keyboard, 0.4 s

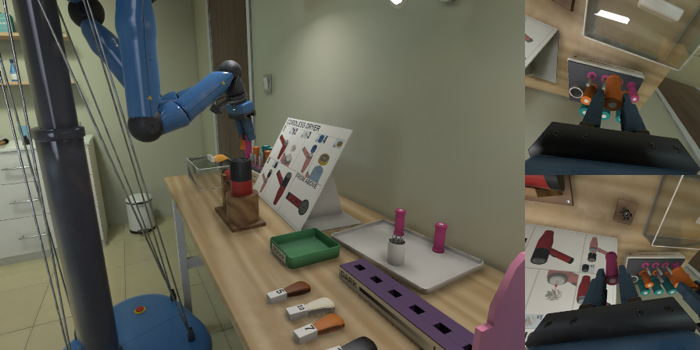R -56 165 1139, 21 96 19, -64 -1 77, 24. L -81 191 1357, 18 98 11, -51 -1 86, 31. Base. Camera 377, -1 26 97, 100 3 0

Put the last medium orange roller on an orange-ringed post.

R> x3 L> d63 f8 w34 i1 e3 l3 x4
